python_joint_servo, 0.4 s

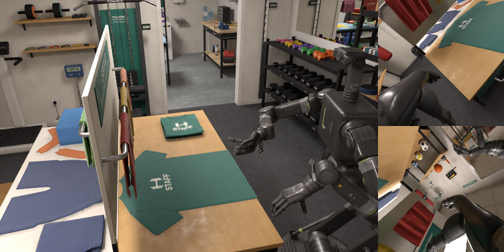R joints 67 15 -78 103 -12 -36 -19, 533 151 1123, 98 20 9, -19 98 -5, 96, tips 15 -12 123, 21 106 124, 4 106 125, -13 107 122, -28 104 102. L joints -15 52 41 130 62 -91 12, 323 432 998, 0 0 -100, -100 0 0, 96, tips 15 12 123, 21 -106 124, 4 -106 125, -13 -107 122, -28 -104 102. Torso joints 327. Base. Camera 600 1386 1837, 10 -89 -44, -100 -9 -3
right.servo_j([1.175, 0.255, -1.364, 1.798, -0.204, -0.635, -0.338])
right.gripper.move(0.096)
right.move_thumb(0.015, -0.012, 0.123)
right.move_index(0.021, 0.106, 0.124)
right.move_middle(0.004, 0.106, 0.125)
right.move_ring(-0.013, 0.107, 0.122)
right.move_little(-0.028, 0.104, 0.102)
left.servo_j([-0.267, 0.904, 0.716, 2.276, 1.080, -1.585, 0.203])
left.gripper.move(0.096)
left.move_thumb(0.015, 0.012, 0.123)
left.move_index(0.021, -0.106, 0.124)
left.move_middle(0.004, -0.106, 0.125)
left.move_ring(-0.013, -0.107, 0.122)
left.move_little(-0.028, -0.104, 0.102)
torso.move(0.327)
base.move(0.000, 0.000, 0.000)

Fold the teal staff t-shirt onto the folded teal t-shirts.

right.servo_j([1.038, 0.221, -1.195, 1.840, 0.126, -1.098, 0.075])
left.servo_j([-0.267, 0.905, 0.717, 2.276, 1.081, -1.586, 0.203])
